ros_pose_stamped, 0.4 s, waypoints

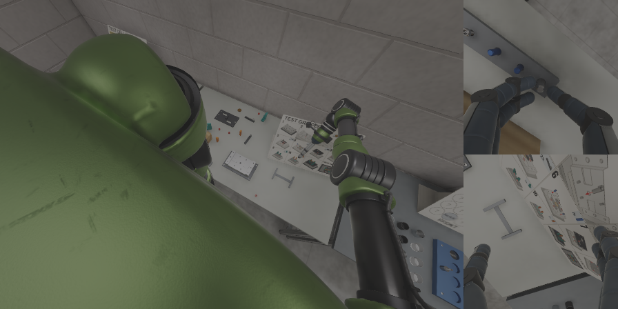R 628 67 223, 0 0 -100, 100 0 0, 126, tips 0 -75 146, 12 74 147, -12 74 147. L 154 626 39, 2 -6 -100, -76 65 -6, 14, tips 0 16 146, 12 -14 147, -12 -14 147. Base. Camera 75 49 930, 28 32 -90, 75 -66 0
right_pose: {position: {x: 0.6280, y: 0.0672, z: 0.2235}, orientation: {x: -0.707, y: -0.707, z: 0.002, w: 0.000}}
right_gripper: {position: 0.1261}
right_thumb: {thumb_x: 0.0000, thumb_y: -0.0748, thumb_z: 0.1456}
right_index: {index_x: 0.0115, index_y: 0.0736, index_z: 0.1467}
right_middle: {middle_x: -0.0115, middle_y: 0.0736, middle_z: 0.1467}
left_pose: {position: {x: 0.1544, y: 0.6257, z: 0.0386}, orientation: {x: 0.419, y: -0.908, z: 0.033, w: 0.004}}
left_gripper: {position: 0.0135}
left_thumb: {thumb_x: 0.0000, thumb_y: 0.0162, thumb_z: 0.1456}
left_index: {index_x: 0.0115, index_y: -0.0144, index_z: 0.1465}
left_middle: {middle_x: -0.0115, middle_y: -0.0144, middle_z: 0.1465}
base: {forward: 0.0000, left: 0.0000, turn_left: 0.000}

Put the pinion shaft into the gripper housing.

right_pose: {position: {x: 0.6285, y: 0.0675, z: 0.2234}, orientation: {x: -0.707, y: -0.707, z: 0.001, w: 0.000}}
left_pose: {position: {x: 0.1545, y: 0.6257, z: 0.0386}, orientation: {x: 0.419, y: -0.908, z: 0.033, w: 0.004}}
left_gripper: {position: 0.0000}
left_thumb: {thumb_x: 0.0000, thumb_y: 0.0081, thumb_z: 0.1456}
left_index: {index_x: 0.0115, index_y: -0.0066, index_z: 0.1467}
left_middle: {middle_x: -0.0115, middle_y: -0.0066, middle_z: 0.1467}
